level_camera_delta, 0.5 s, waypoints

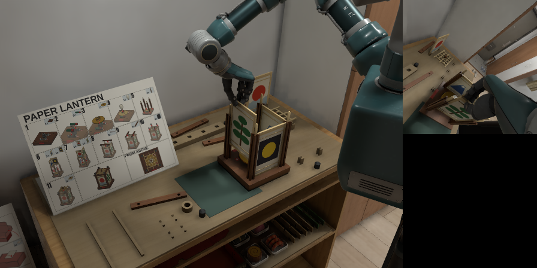R 108 608 1023, 10 99 -9, 84 -4 54, 0, tips 14 39 124, 23 54 125, 6 54 125, -10 43 55, -22 41 50. Base. Camera 881, 0 58 82, 100 0 0

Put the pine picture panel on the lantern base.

R500528500500500500499t501512495i499494498m500494497r500499500l501500500
